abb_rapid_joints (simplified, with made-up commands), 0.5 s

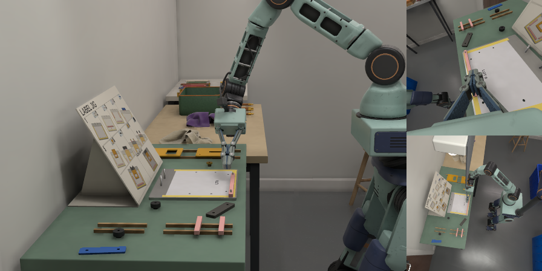R joints 16 50 -8 106 -119 -65 -156, 480 33 64, 5 76 -64, 100 -7 0, 0. Torso joints 416. Base. Camera 424 1607 514, 8 -97 -23, -100 -7 -2
MoveAbsJ [15.8,49.8,-8.3,106.1,-118.9,-65.5,-156.2], v10, fine, tool0;
g_MoveTo 0.0;
Set_torso [415.9];
Set_base [0.0,0.0,0.0];

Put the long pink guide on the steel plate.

MoveAbsJ [12.3,37.2,-5.3,127.6,-91.5,-43.2,-156.5], v200, fine, tool0;
Set_base [0.0,0.1,0.0];
